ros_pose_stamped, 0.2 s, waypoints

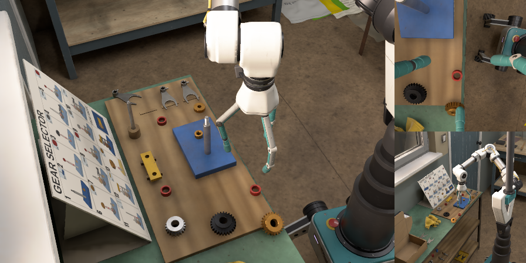R 426 20 124, 0 0 -100, -94 35 0, 101, tips 0 -56 200, 50 29 200, -50 28 200. Base. Camera 675 654 911, -13 -67 -73, -97 23 -4
pose: {position: {x: 0.4263, y: 0.0203, z: 0.1238}, orientation: {x: 0.571, y: -0.821, z: 0.001, w: 0.003}}
gripper: {position: 0.1008}
thumb: {thumb_x: 0.0000, thumb_y: -0.0558, thumb_z: 0.1998}
index: {index_x: 0.0496, index_y: 0.0286, index_z: 0.1998}
middle: {middle_x: -0.0496, middle_y: 0.0285, middle_z: 0.1998}
base: {forward: 0.0000, left: 0.0000, turn_left: 0.000}

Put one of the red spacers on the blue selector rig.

pose: {position: {x: 0.4264, y: 0.0522, z: 0.0715}, orientation: {x: 0.788, y: -0.616, z: -0.001, w: -0.002}}
gripper: {position: 0.0656}
thumb: {thumb_x: 0.0000, thumb_y: -0.0363, thumb_z: 0.1998}
index: {index_x: 0.0334, index_y: 0.0189, index_z: 0.1998}
middle: {middle_x: -0.0333, middle_y: 0.0187, middle_z: 0.1998}
base: {forward: 0.0000, left: 0.0006, turn_left: 0.000}
